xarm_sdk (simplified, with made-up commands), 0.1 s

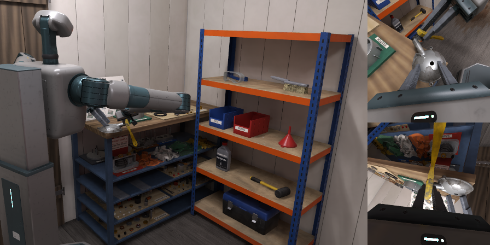R 620 76 926, 61 57 -55, -77 58 -25, 21. L 562 187 906, 32 -57 -75, -88 -48 -1, 58. Base. Camera -822 -1152 1470, 84 47 -28, 50 -86 4
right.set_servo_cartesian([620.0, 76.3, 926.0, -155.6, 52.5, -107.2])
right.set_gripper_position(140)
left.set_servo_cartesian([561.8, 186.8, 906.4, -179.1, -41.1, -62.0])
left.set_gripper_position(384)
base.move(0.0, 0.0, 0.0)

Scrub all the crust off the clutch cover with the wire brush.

right.set_servo_cartesian([620.8, 71.6, 923.4, -152.5, 55.9, -103.7])
right.set_gripper_position(2)
left.set_servo_cartesian([561.9, 187.0, 893.6, -180.5, -40.1, -60.9])
